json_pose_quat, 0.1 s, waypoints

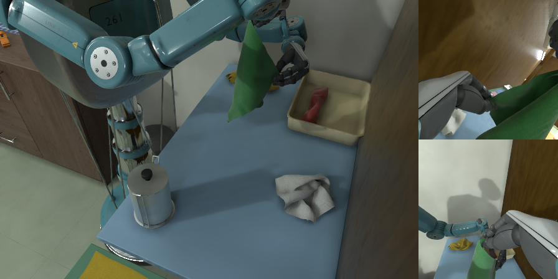R 429 117 1275, -55 32 -77, 32 94 16, 0, tips 13 46 124, 22 50 126, 4 48 126. L 476 166 1112, -18 -95 -24, -98 19 -2, 0, tips 16 -40 125, 22 -51 126, 6 -48 125. Base. Camera 791 -495 1582, -45 55 -70, 77 63 0
{"right": {"position": [0.429, 0.117, 1.275], "rotation": [0.315, -0.127, -0.932, -0.127], "gripper": 0.000, "thumb": [0.013, 0.046, 0.124], "index": [0.022, 0.050, 0.126], "middle": [0.004, 0.048, 0.126]}, "left": {"position": [0.476, 0.166, 1.112], "rotation": [0.470, 0.499, -0.611, 0.396], "gripper": 0.000, "thumb": [0.016, -0.040, 0.125], "index": [0.022, -0.051, 0.126], "middle": [0.006, -0.048, 0.125]}, "base": [0.000, 0.000, 0.000]}

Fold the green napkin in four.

{"right": {"position": [0.438, 0.099, 1.245], "rotation": [0.247, -0.250, -0.923, -0.156], "thumb": [0.018, 0.073, 0.112], "index": [0.019, 0.030, 0.115], "middle": [0.005, 0.038, 0.120]}, "left": {"position": [0.455, 0.200, 1.117], "rotation": [0.352, 0.583, -0.639, 0.357], "thumb": [0.019, -0.070, 0.112], "index": [0.019, -0.030, 0.116], "middle": [0.005, -0.039, 0.120]}}
